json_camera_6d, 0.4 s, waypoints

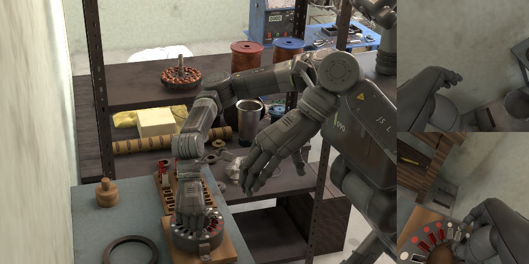R -1 257 1320, 3 86 50, 5 50 -86, 13, tips 15 27 124, 16 67 125, 6 44 70, -10 40 64, -22 40 56. L 137 82 917, 0 86 50, 94 -17 29, 96, tips 15 12 123, 21 -106 124, 4 -106 125, -13 -107 122, -28 -104 102. Camera 964, 0 -86 -50
{"right": {"position": [-0.001, 0.257, 1.320], "rotation": [0.998, -0.050, 0.027, 0.048, 0.501, -0.864], "gripper": 0.013, "thumb": [0.015, 0.027, 0.124], "index": [0.016, 0.067, 0.125], "middle": [0.006, 0.044, 0.070], "ring": [-0.010, 0.040, 0.064], "little": [-0.022, 0.040, 0.056]}, "left": {"position": [0.137, 0.082, 0.917], "rotation": [-0.339, -0.472, 0.814, 0.941, -0.173, 0.291], "gripper": 0.096, "thumb": [0.015, 0.012, 0.123], "index": [0.021, -0.106, 0.124], "middle": [0.004, -0.106, 0.125], "ring": [-0.013, -0.107, 0.122], "little": [-0.028, -0.104, 0.102]}}

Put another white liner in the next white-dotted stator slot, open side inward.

{"right": {"position": [-0.001, 0.251, 1.317], "rotation": [0.999, -0.049, 0.023, 0.044, 0.501, -0.864], "gripper": 0.013, "thumb": [0.015, 0.028, 0.124], "index": [0.015, 0.067, 0.125], "middle": [0.006, 0.043, 0.073], "ring": [-0.010, 0.041, 0.065], "little": [-0.022, 0.040, 0.059]}, "left": {"position": [0.137, 0.082, 0.917], "rotation": [-0.339, -0.472, 0.814, 0.941, -0.173, 0.291], "gripper": 0.096, "thumb": [0.015, 0.012, 0.123], "index": [0.021, -0.106, 0.124], "middle": [0.004, -0.106, 0.125], "ring": [-0.013, -0.107, 0.122], "little": [-0.028, -0.104, 0.102]}}
